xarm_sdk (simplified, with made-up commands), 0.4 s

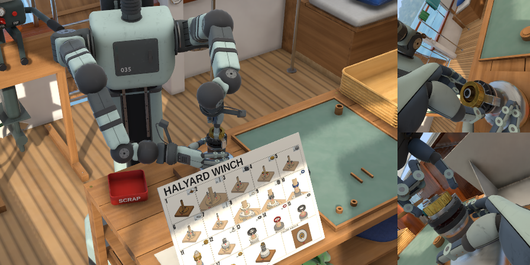R 497 183 121, -38 92 -7, 92 38 1, 81, tips 13 -10 103, 18 89 104, 3 89 105, -11 90 102. L 498 186 186, 0 0 -100, 95 -30 0, 37, tips 13 -5 105, 13 -73 105, 5 -37 62, -8 -34 56. Base. Camera 1838 -141 1172, -79 16 -59, 20 98 0
right.set_servo_cartesian([497.5, 182.6, 121.2, 173.7, -86.1, 118.8])
right.set_gripper_position(850)
right.move_thumb(12.5, -10.3, 103.3)
right.move_index(17.7, 89.0, 104.3)
right.move_middle(3.3, 89.5, 105.3)
right.move_ring(-10.5, 89.9, 102.2)
left.set_servo_cartesian([498.2, 186.2, 185.6, 179.9, -0.2, 72.4])
left.set_gripper_position(389)
left.move_thumb(12.9, -5.2, 104.5)
left.move_index(13.2, -72.6, 105.2)
left.move_middle(5.3, -36.8, 62.3)
left.move_ring(-8.5, -33.5, 55.7)
base.move(0.0, 0.0, 0.0)

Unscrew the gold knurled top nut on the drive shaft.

right.set_servo_cartesian([497.6, 182.2, 121.0, 174.4, -86.1, 118.1])
right.move_thumb(12.5, -7.3, 104.3)
right.move_index(17.7, 86.0, 105.3)
right.move_middle(3.3, 86.5, 105.3)
right.move_ring(-10.5, 86.9, 102.2)
left.set_servo_cartesian([498.7, 185.8, 185.2, 179.9, -0.1, 73.5])
left.set_gripper_position(353)
left.move_thumb(12.9, -9.2, 104.5)
left.move_index(13.2, -68.6, 105.2)
left.move_middle(4.5, -36.8, 62.5)
left.move_ring(-8.5, -33.5, 55.0)
